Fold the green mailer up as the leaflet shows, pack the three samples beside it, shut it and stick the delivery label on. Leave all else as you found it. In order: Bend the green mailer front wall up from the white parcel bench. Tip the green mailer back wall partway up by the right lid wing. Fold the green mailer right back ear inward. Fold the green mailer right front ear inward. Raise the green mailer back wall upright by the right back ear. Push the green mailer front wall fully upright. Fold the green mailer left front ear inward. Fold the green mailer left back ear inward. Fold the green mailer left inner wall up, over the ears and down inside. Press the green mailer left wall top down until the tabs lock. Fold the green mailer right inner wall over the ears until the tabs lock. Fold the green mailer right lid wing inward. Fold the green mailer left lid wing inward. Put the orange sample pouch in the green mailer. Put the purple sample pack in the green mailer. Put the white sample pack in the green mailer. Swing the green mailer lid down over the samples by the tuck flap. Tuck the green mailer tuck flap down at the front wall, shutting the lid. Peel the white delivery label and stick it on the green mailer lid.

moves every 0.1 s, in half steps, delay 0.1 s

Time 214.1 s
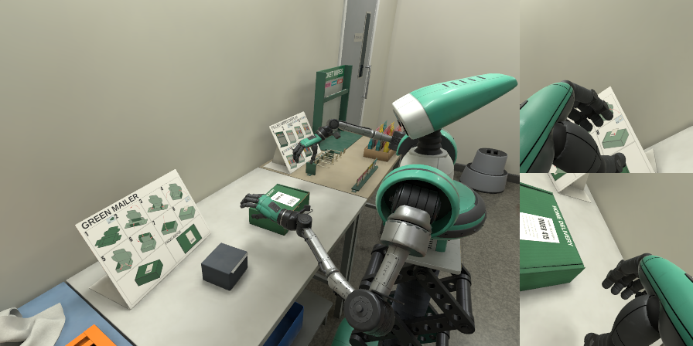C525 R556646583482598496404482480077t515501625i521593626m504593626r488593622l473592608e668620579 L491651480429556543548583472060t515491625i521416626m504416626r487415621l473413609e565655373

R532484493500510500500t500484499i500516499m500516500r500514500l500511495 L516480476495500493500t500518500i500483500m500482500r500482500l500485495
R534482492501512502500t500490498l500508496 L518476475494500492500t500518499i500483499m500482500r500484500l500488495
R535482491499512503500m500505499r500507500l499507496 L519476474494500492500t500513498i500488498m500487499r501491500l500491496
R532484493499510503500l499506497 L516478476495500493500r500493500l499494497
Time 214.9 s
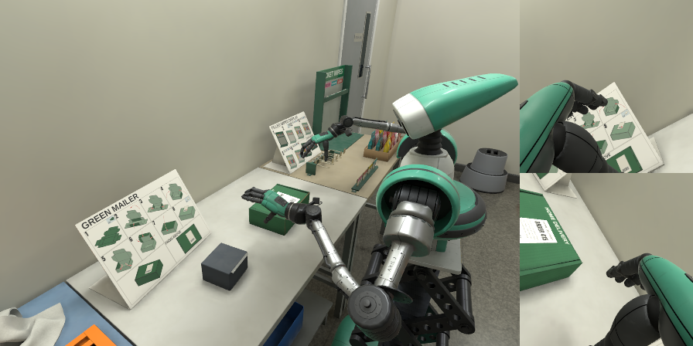C525 R567640581480598499402480493096t515488623i521604625m504606625r488607622l472605602e683607576 L496643472434564539555577467096t515512623i521399626m504394625r487393622l472396602e562640362

R504498498 L503496497499500498500
hold
hold
hold
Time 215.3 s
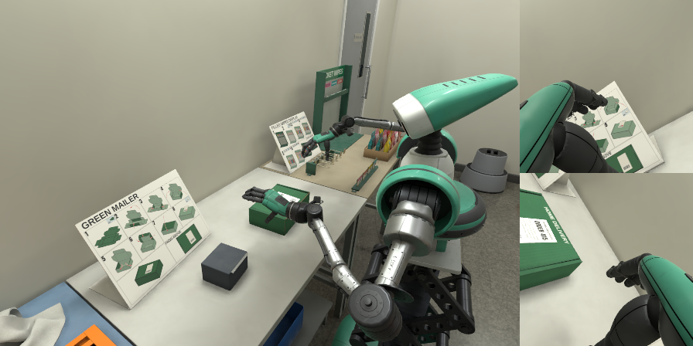C525 R567640581480598499402480493096t515488623i521604625m504606625r488607622l472605602e684607576 L496643471435565539556576467096t515512623i521399626m504394625r487393622l472396602e562639361

hold
hold
hold
hold
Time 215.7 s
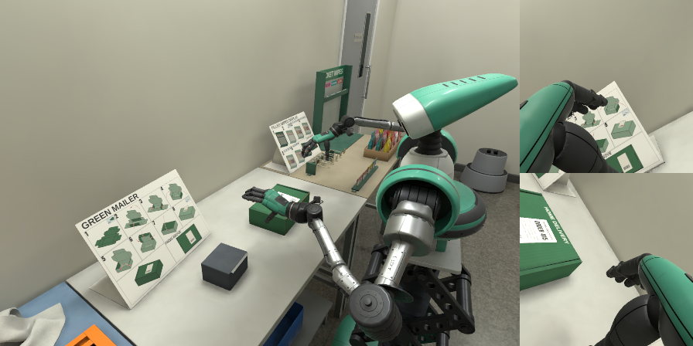C525 R567640581480598499402480493096t515488623i521604625m504606625r488607622l472605602e683607576 L496643471435565539555576467096t515512623i521399626m504394625r487393622l472396602e562639361

hold
hold
hold
hold
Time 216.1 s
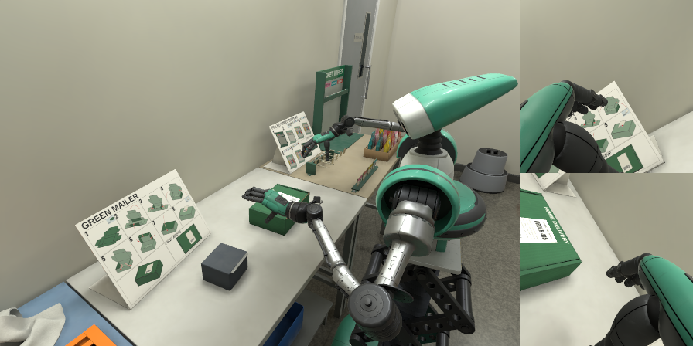C525 R567640581480598499402480493096t515488623i521604625m504606625r488607622l472605602e683607576 L496643471435565539556576467096t515512623i521399626m504394625r487393622l472396602e562639361

done
